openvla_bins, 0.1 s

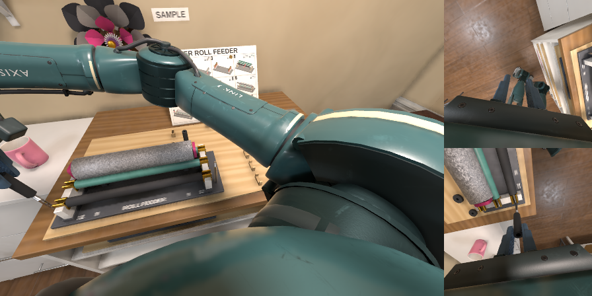R -419 57 307, -21 73 65, 23 69 -69, 17. L -447 244 101, 0 70 71, 42 -64 64, 32. Base. Head -45 45. Camera 1295, 0 -71 -71

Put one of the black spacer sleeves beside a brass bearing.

128 131 131 128 128 128 0 128 128 128 128 128 128 75 128 128 128 128 128
